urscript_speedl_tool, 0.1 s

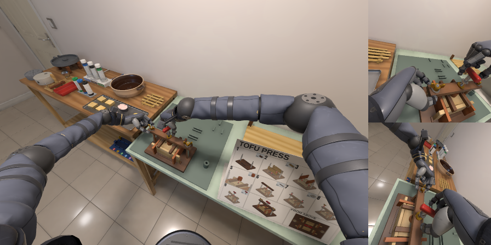R -72 497 431, -2 100 3, -67 -3 74, 34, tips 15 13 124, 15 80 126, 7 44 69, -10 40 61, -22 40 55. L -179 558 487, 73 57 -39, -48 1 -88, 14, tips 16 -26 124, 16 -67 125, 7 -45 63, -10 -43 56, -22 -42 51. Base. Camera 1515, 0 72 69, 100 0 0

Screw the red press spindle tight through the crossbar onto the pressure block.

speedl(in_tool([-0.050, -0.052, -0.010, -0.61, -0.03, -0.01]), a=5) # right
rq_move(160) # right
set_thumb([0.000, 0.000, 0.000]) # right
set_index([0.000, 0.000, 0.000]) # right
set_middle([0.000, 0.000, 0.000]) # right
set_ring([0.000, 0.000, 0.000]) # right
set_little([0.006, -0.016, 0.011]) # right
speedl(in_tool([0.000, 0.000, 0.000, 0.00, 0.00, 0.00]), a=5) # left
rq_move(255) # left
set_thumb([0.000, 0.000, 0.000]) # left
set_index([0.000, 0.000, 0.000]) # left
set_middle([0.000, 0.000, 0.000]) # left
set_ring([0.000, 0.000, 0.000]) # left
set_little([0.000, 0.000, 0.000]) # left
set_base([0.000, 0.000, 0.00])
